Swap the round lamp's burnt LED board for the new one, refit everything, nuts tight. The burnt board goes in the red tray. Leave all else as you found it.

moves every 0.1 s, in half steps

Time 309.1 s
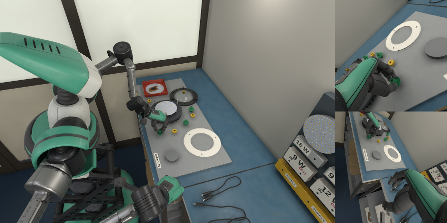C542 R496662324500600500549500587047t515516625i524577625m506578625r490540566l479539559e411628270 L487689427500600500403500474010t515466625i524441626m506441626r490459566l479460560e439615498

Lt500499500i500506500m500506500
Lt500495498i500502499m500502498
Lt501490496i499503498m500503497r500500498l500500498
Lt501484495i499504498m500504497r500500497
L500496500i498506498m500506498l500500497
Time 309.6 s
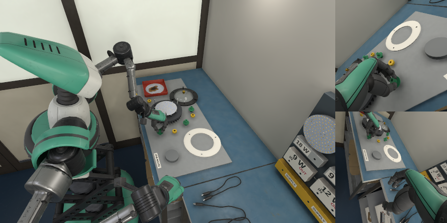C542 R496662324500600500549500587047t515516625i524577625m506578625r490540566l479539559e411628270 L487689427500600500403500474006t515464624i524442626m506442625r490460564l479460558e439615498

L500476500t501487496m500506497r500500497e495482497
L500454500t501489496i498507497m500507497r500500497l501500498
L498438499r500500497l501499498
L500434500t501488496r500500497l501499498
L502432501l500500498
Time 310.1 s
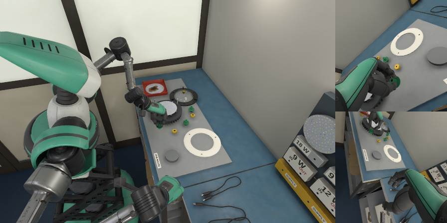C542 R496662324500600500549500587047t515516625i524577625m506578625r490540566l479539559e411628270 L487677427500600500403500474006t515464624i523443625m507443625r490460560l479460554e436609499

L502434504i499506498r500499497l500500498e480468502
L507442520e473476510
L515456539l500499498
L527476569
L535498587m499506497r499499499
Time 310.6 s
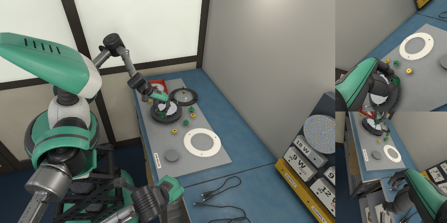C542 R496662324500600500549500587047t515516625i524577625m506578625r490540566l479539559e411629270 L491664435500600500403500474006t515464624i524443625m507443625r491459557l479459552e428606505

L532508581
L523508560
L512504530
L504500509
hold
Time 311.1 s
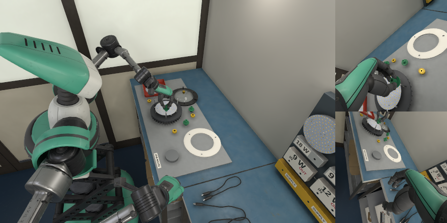C542 R496662324500600500549500587047t515516625i524577625m506578625r490540566l479539559e411629270 L496665448500600500403500474006t515464624i524443625m506443625r490458556l479459551e421611511

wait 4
L499500497
hold
hold
hold
L497500501
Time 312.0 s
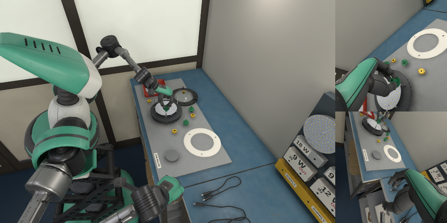C542 R496662324500600500549500587047t515516625i524577625m506578625r490540566l479539559e411629270 L496665448500600500403500474006t515464624i524443625m506443625r490458556l479459551e421611511

L496504500
L496508500
L496510500
L496512500
L498510499e502496497
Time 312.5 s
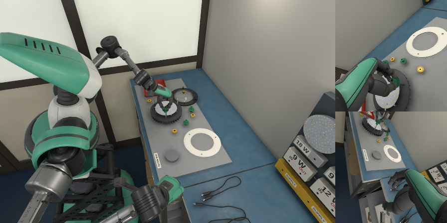C542 R496662324500600500549500587047t515516625i524577625m506578625r490540566l479539559e411629270 L495668448500600500403500474006t515464624i524443625m506443625r490458556l479459551e421612511

L500510500
L499512502
L499514502
L501518503
L502522501
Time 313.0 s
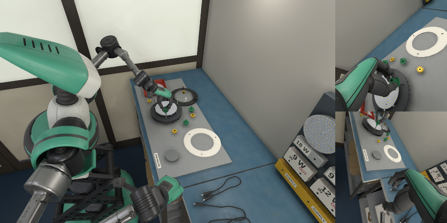C542 R496662324500600500549500587047t515516625i524577625m506578625r490540566l479539559e411628270 L495669448501600500403501474006t516464624i524443625m506443624r490458556l479459551e421611511

L501526503t500487496m500504499r500499499l500499499
L503502502499500502500
L501500503
Lt501487496i499506498m500506497
hold
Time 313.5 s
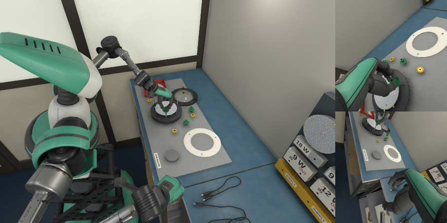C542 R497662324500600500549500587047t515516625i524577625m506578625r490540566l479539559e411629270 L495669448501600500403501474006t515464624i524443625m506443625r490457556l478458551e421612511

hold
hold
L499500502502500501500
L499504502
L498508499t502488496m500507497
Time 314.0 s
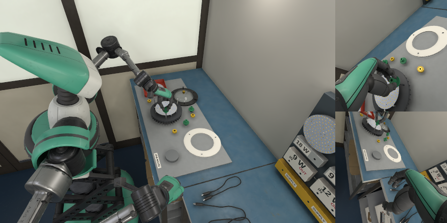C542 R496662324500600500549500587047t515516625i524577625m506578625r490540566l479539559e411629270 L495669448500600500403501474006t515464624i524443625m506443625r490457556l478458551e421612511

L498512499
L500514500
L500514500
L498514499
L498514499
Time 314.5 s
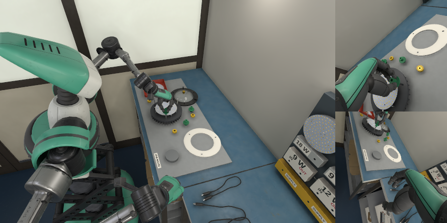C542 R496662324500600500549500587047t515516625i524577625m506578625r490540566l479539559e411629270 L495672448501600501403501474006t515464624i524443625m506443625r490457556l478458551e422613511

L498514499
L498516499499500502500
L498516499
L498514499
L497514498
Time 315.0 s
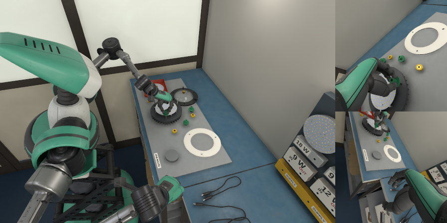C542 R496662324500600500549500587047t515516625i524577625m506578625r490540566l479539559e411629270 L495675448500600500403500474006t515464624i524443625m506443625r490457556l478458551e422614511

L497516498
L498516499
L499516497t503489497i498507498
L498514496
L497514498
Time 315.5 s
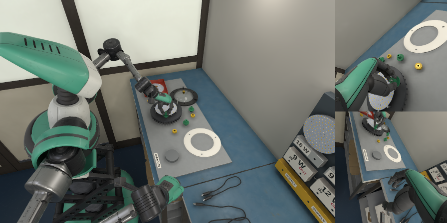C542 R496662324500600500549500587047t515516625i524577625m506578625r490540566l479539559e411629270 L495678448500600500403500474006t516464624i524443625m506443625r490457556l478458551e423615511

L497516498
L498516496e504498498
L498514496
L498514496
L498516496
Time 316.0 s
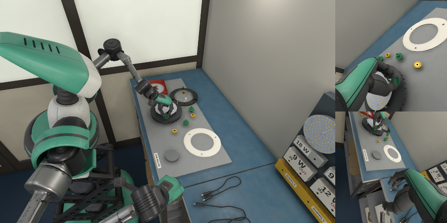C542 R496662324500600500549500587047t515516625i524577625m506578625r490540566l479539559e411628270 L495681448500600500403500474006t516464624i524443626m506443625r490457556l478458551e423615511

L499516497
L498516496
L498514496
L497516498
L497520498
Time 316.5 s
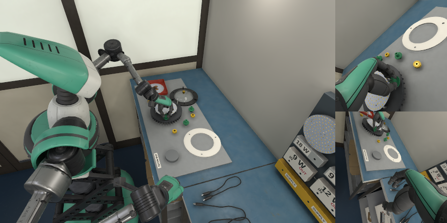C542 R496662324500600500549500587047t515516625i524577625m506578625r490540566l479539559e411628270 L495682448501600500403501474006t516464624i524443625m506443625r490457556l478458551e424616511

L497524498
L497528498t500487496i499506498m500506498
L497532498
L504502500500500500500
hold
